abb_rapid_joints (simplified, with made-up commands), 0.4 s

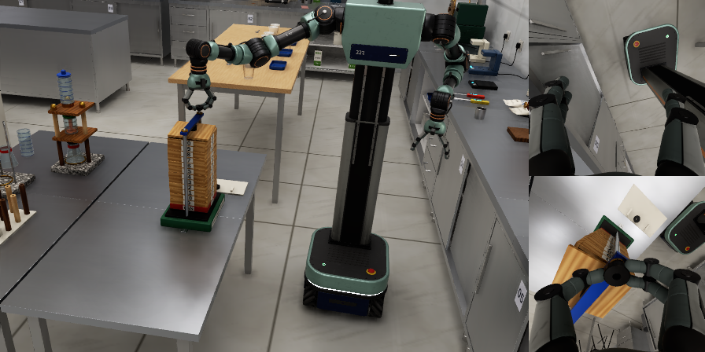R joints 39 53 56 40 -104 -161, 481 -658 412, 0 0 -100, -68 73 0, 22, tips 0 -22 129, 12 18 130, -12 18 130. L joints -59 23 137 12 -77 92, 124 280 207, 0 0 -100, -27 -96 0, 126, tips 0 75 145, 12 -74 147, -12 -74 147. Torso joints 891. Base. Camera 2270 -64 1085, -88 -16 -45, -20 98 4
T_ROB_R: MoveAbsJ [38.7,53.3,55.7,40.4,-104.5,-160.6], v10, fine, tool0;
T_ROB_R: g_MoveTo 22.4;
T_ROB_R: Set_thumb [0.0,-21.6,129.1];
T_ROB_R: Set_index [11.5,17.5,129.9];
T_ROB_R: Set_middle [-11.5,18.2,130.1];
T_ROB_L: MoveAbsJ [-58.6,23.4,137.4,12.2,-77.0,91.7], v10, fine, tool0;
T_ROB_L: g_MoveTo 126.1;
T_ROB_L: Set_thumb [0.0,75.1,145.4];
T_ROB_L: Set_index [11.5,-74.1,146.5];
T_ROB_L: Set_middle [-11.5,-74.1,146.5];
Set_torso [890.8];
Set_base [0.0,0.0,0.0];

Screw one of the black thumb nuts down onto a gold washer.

T_ROB_R: MoveAbsJ [39.1,52.2,53.8,38.9,-103.4,-161.5], v30, fine, tool0;
T_ROB_R: g_MoveTo 7.1;
T_ROB_R: Set_thumb [0.0,-16.2,126.7];
T_ROB_R: Set_index [11.5,13.5,128.1];
T_ROB_R: Set_middle [-11.5,13.2,128.2];
T_ROB_L: MoveAbsJ [-58.5,23.0,137.4,12.0,-77.2,91.4], v10, fine, tool0;
Set_base [0.2,0.0,0.0];
